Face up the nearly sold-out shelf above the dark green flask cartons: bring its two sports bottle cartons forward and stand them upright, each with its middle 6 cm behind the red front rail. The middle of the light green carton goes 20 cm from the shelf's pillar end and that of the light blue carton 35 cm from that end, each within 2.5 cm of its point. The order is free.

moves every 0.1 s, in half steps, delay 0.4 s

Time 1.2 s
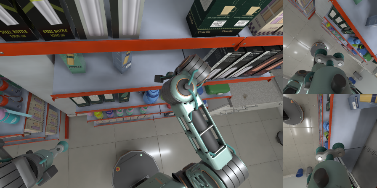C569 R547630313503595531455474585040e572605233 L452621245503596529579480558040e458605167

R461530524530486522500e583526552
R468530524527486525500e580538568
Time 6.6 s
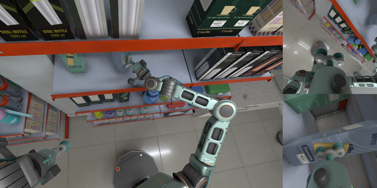C569 R501656354434500575500400500000e610645289 L454620246503596529579480558040e458605167

R480498450501534498500
R482500451500536500500e371476470
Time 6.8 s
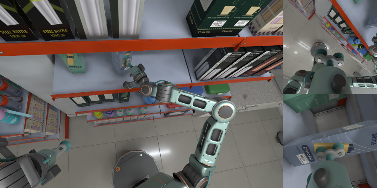C569 R499656350442500582500400501000e606641288 L454620245503596529579480558040e458605167

R480502450500536500500e361460438
R479502452502532501500e363434390
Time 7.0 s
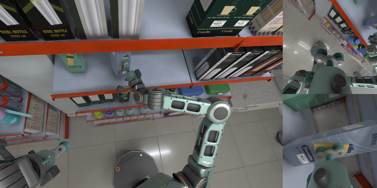C569 R497656344454501589500400501000e597638286 L453620245503596529579480558040e458605167

R487504461504524501500e399444393
R495508473502514501500e440472431
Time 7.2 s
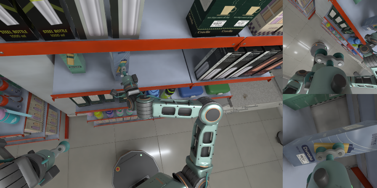C569 R495656339465501594500400501000e586635284 L453620245503596529579480558040e458605167

R502516490e468490465
R508518503e483496481
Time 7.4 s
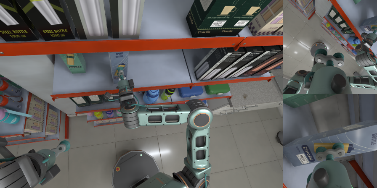C569 R493657334477501597500400501000e572631279 L454620246503596529579480558040e459605168

hold
hold
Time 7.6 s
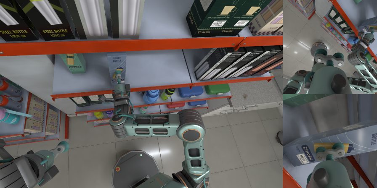C569 R491657329484500599500400500000e560625267 L452620245503596529579480558040e459605168

R501502503
hold
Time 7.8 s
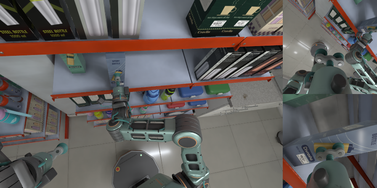C569 R490658328485500599500400500000e557623263 L452620244503596529579479558040e458605167

R496504501500500500530 L495502502501500498500
L494506521502498488500e486504508
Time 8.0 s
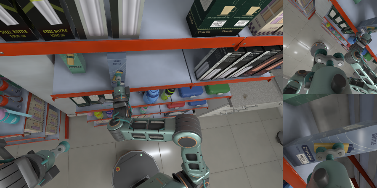C569 R491659328485500599500400500000e556623262 L454620245503596529579480558040e458605168

L493510542504496476500e476510514
R502504505e498496493 L489516560509496469500e470514519
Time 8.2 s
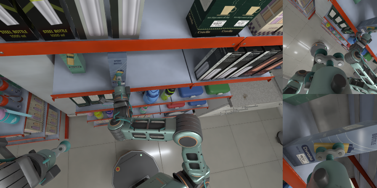C569 R492659329485500599500400500000e556623262 L454620245503596529579480558040e458605168

R502502501e497492486 L484520567512496466500e467516526
R499498491e494490481 L480520565516496468500
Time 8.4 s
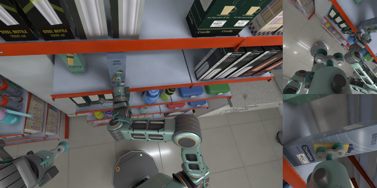C569 R491659328485500599500400500000e556623262 L453620245505595530579478558040e458605168

R499498485e493488478 L480520565521496467500
R505498474e493484468 L483522568524494470500
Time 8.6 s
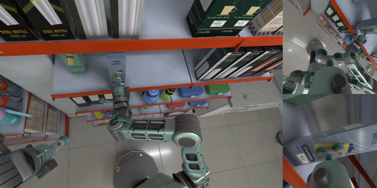C569 R491660328485500599500400500040e556623262 L452622251514594532575469558040e455606169

R516498461e493474450 L486524574527494474500
R537500445e500462425 L487528576528492476500
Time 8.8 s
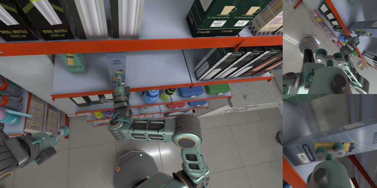C569 R492660329485500599500400500040e555623260 L450624259525590536570457558040e452608172

R558500436e508454403 L487528576530490477500
R577498441e521454401 L486528574533490480500
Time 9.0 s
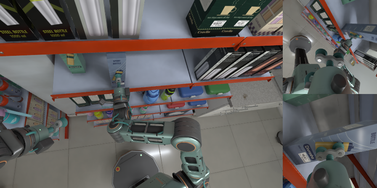C569 R491660326485500599500400500040e554621258 L448627266535583543563445555040e448611176

R585498454e537462428 L484530573532488482500
R572502473e538474465 L486532574531484484500
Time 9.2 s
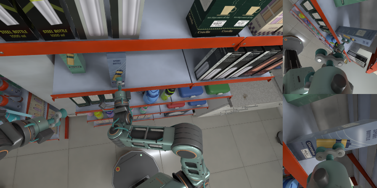C569 R493660322485500599500400500040e554619253 L446630274542575552556434551040e448612180

R550502491 L487534576531480486500
R527502501 L488536574530478488500
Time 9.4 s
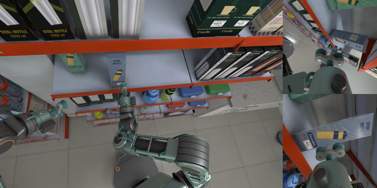C569 R500660315485500599500400500040e554614243 L445633283546565561548425545040e448613183

L485536569529476489500
L485532563527474491500
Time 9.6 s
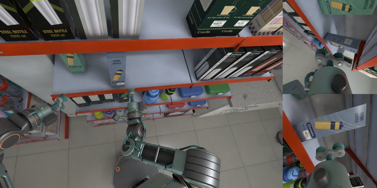C569 R509659310485499599500400499040e558610234 L443637290547554570541417538040e449614187

L488532557525472490500
L491530554523472489500
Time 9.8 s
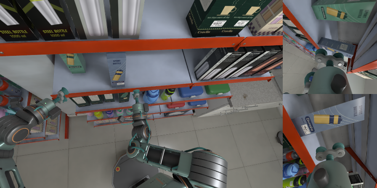C569 R514660309485499599500400500040e561608233 L442640298544544578534411531040e450615190

L493530555521470489500
L493530553519468490500
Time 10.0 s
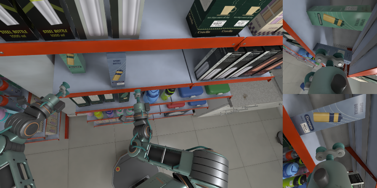C569 R515660310485500599500400500040e562608233 L440644306538534586528407524040e451616193

L493530549519468490500
L492528544517468489500
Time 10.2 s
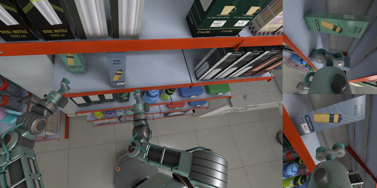C569 R514660309485500599500400500040e562608233 L439648312530524592522404518040e453617196

L494526540516468487500
L493528538512466485500
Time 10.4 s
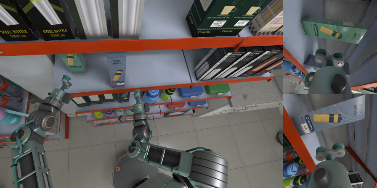C569 R514660309485500599500400500040e562608233 L438651318521516597516402513040e455619200

L494524534511468487500
L499514521507480492500
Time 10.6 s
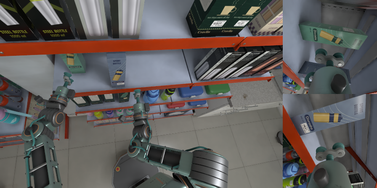C569 R514660310485500599500400500040e562608233 L437654323510509599511401508040e457620204

hold
hold
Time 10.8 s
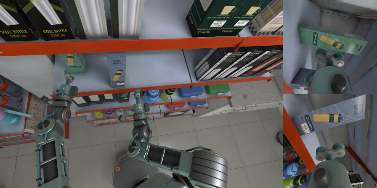C569 R514660309485500599500400500040e562608233 L436657328498504600505400504040e460622207

hold
hold
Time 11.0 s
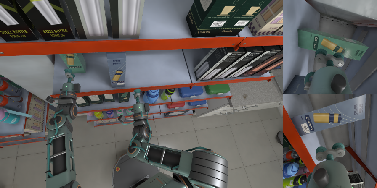C569 R514660309485500599500400500040e562608233 L436660331488500599501400500040e463624211

hold
hold
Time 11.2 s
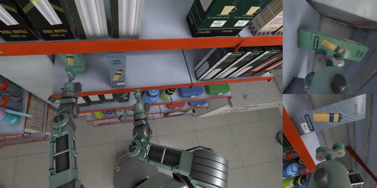C569 R515660310485500599500400500040e562608233 L436660332487500599500400500040e463624211

R504500501
R502500501
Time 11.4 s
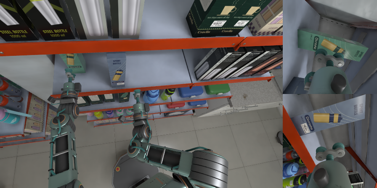C569 R514660309485500599500400500040e562608233 L435660331486500599500400500040e464624211

hold
hold
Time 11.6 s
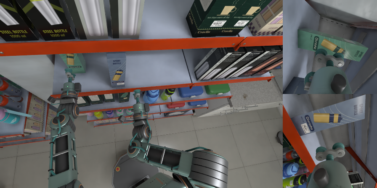C569 R514660309485500599500400500040e562608233 L436660331486500599500400500040e464624211

hold
L501500515500500500460
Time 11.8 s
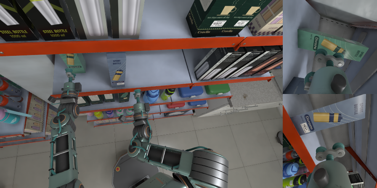C569 R515660310485500599500400500040e562608233 L436660331486500599500400500040e464624211

L501500532
L497500548
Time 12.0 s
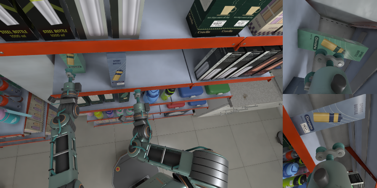C569 R515660310485500599500400500040e562608233 L436660331486500599500400500040e464624211

L496500556e487538536
L497502550
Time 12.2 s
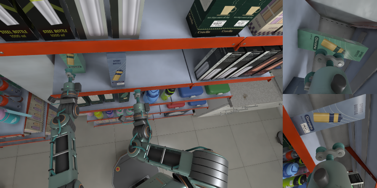C569 R514660309485500599500400500040e562608233 L436660332486500599500400500040e464624211

L493500536
L497498525
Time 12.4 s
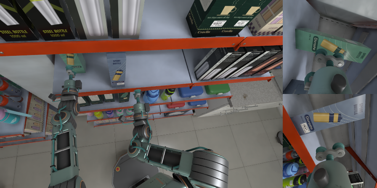C569 R515660309485500599500400500040e562608233 L436659336486500599500400500000e463626214

L498498516
L500498513
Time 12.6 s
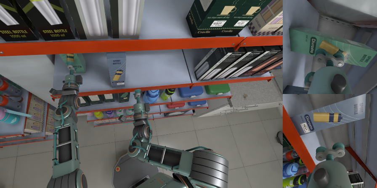C569 R515660310485500599500400500040e562608233 L435660342487500599500400500000e462630218

L498500512
L498498510
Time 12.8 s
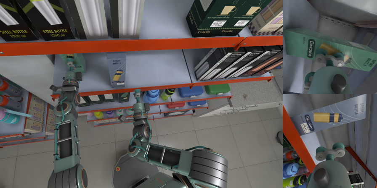C569 R514660310485500599500400500040e562608233 L435660346486500599500400500000e461634221

hold
L502492501
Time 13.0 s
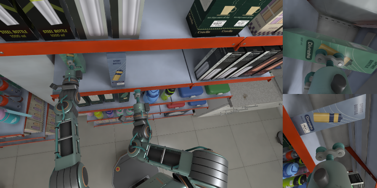C569 R514660309485500599500400500040e562608233 L434660347487500599500400500000e461636222

L503484497
L503482492
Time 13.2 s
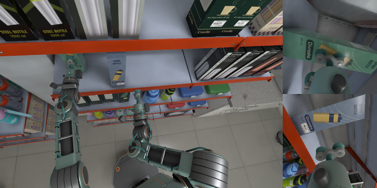C569 R514660309485500599500400500040e562608233 L434660348486500599500400500000e461637223

L502484490
L502488494
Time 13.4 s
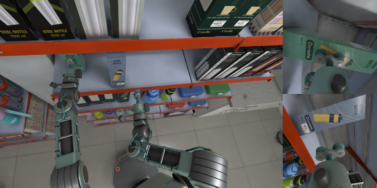C569 R514660310485500599500400500040e562608233 L434660349486500599500400500000e461637223

hold
hold
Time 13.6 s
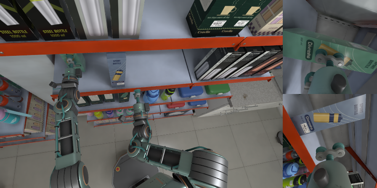C569 R514660309485500599500400500040e562608233 L434658348486500599500400500000e461637223

hold
L502500501
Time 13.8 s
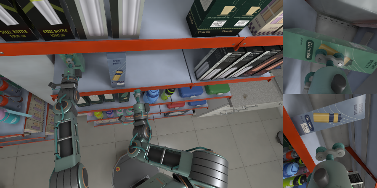C569 R514660309485500599500400500040e562608233 L434656347486500599500400500000e462635222

L507500492
L518498479
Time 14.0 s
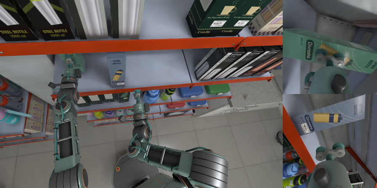C569 R514660309485500599500400500040e562608233 L434656347486500599500400500000e462635222

L534498466
L547498453
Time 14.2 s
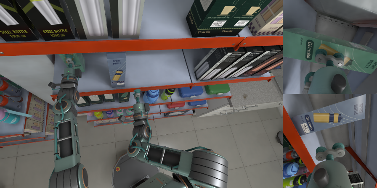C569 R514660309485500599500400500040e562608233 L434656347486500599500400500000e462635222

L553498447
L554498445500498500500e533456457
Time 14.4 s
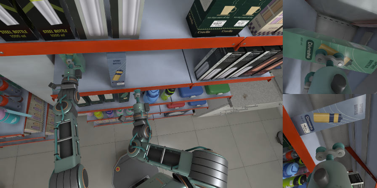C569 R514660310485500599500400500040e562608233 L435656346486500599500400500000e462634221

L551500448e530460458
L548500451e531464462
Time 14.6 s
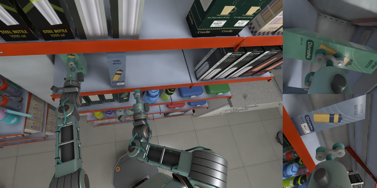C569 R514660309485500599500400500040e562608233 L439656341486500599500400500000e464630218

L540504459e528474470
L529514472e519486483
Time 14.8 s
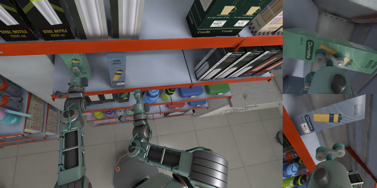C569 R514660309485500599500400500040e562608233 L445656335486500599500400500000e468625214

L518518485e508496495
L508518496
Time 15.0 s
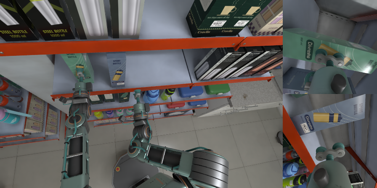C569 R515660309485500599500400500040e562608233 L450656329485500599500400500000e472620209

L502514501
L501508503
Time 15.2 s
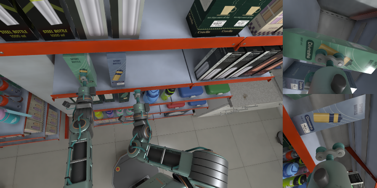C569 R514660309485500599500400500040e562608233 L454657325485500599500400500000e475617206

hold
hold
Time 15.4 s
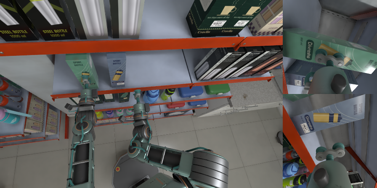C569 R515660309485500599500400500040e562608233 L455658323485500599500400500000e476616205

hold
L499502502498500499530
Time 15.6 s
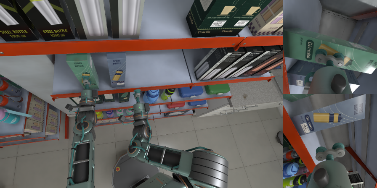C569 R514660309485500599500400500040e562608233 L455660323485500599500400500000e476617205

hold
hold
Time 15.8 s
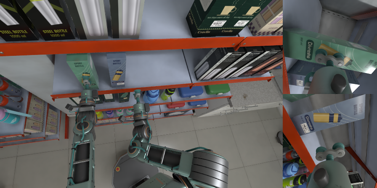C569 R514660309485500599500400500040e562608233 L456660323485499599500400499000e476617205

hold
L499500502
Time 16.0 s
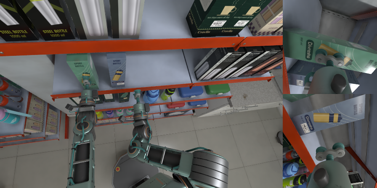C569 R514660309485500599500400500040e562608233 L456660323485500599500400500000e476617205

hold
hold
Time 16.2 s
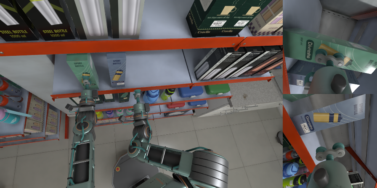C569 R515660309485500599500400500040e562608233 L456660323486500599500400500040e476617205

L501500498
L501500496
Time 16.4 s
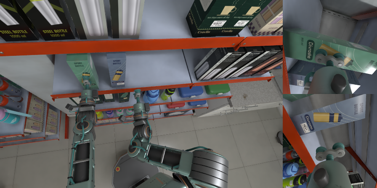C569 R515660310485500599500400500040e562608233 L455660324485500599500400500040e476617205

L503500492e490496492
L504500484e478492485
L504498476e478488479
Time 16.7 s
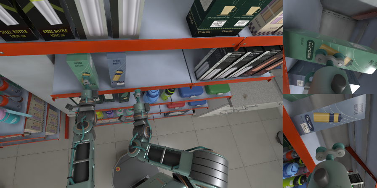C569 R514660310485500599500400500040e562608233 L455660323485500599500400500040e476617205

L505498463e491484473
L507500447e503478463
